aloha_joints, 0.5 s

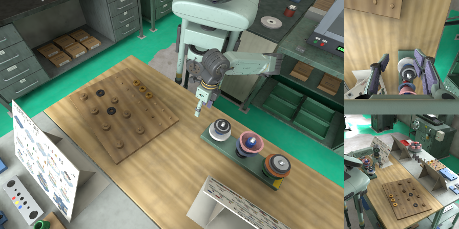R joints -83 113 56 114 54 109 65, 557 111 196, 1 1 -100, -95 31 0, 62. Torso joints 583. Base. Camera 1059 138 835, -54 -17 -82, -37 93 5
[-1.454, 1.968, 0.979, 1.984, 0.949, 1.894, 1.128, 0.51, 0.583, 0.000, 0.000, 0.000]

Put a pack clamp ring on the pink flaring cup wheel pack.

[-1.201, 2.035, 1.010, 2.089, 0.882, 1.758, 0.790, 0.51, 0.583, 0.000, 0.000, 0.000]
